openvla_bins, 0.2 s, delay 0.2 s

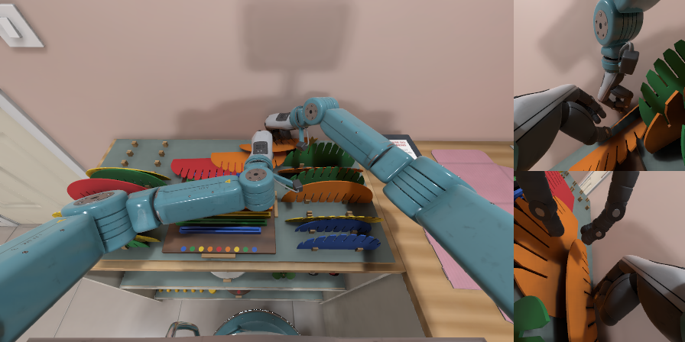R 62 -111 711, 0 39 92, -86 -47 20, 0, tips 21 44 80, 17 49 125, 6 43 74. L 24 -62 605, 6 5 100, 5 100 -5, 18, tips 15 -30 124, 21 -64 125, 4 -63 126. Base. Head 0 52. Camera 526, 0 -61 -79

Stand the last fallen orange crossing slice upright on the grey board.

128 128 128 128 128 128 0 128 128 128 128 128 128 128 128 128 128 128 128 128 130 129 48 128 128 128 128 128 128 128 128 128 128 128 128 128 128
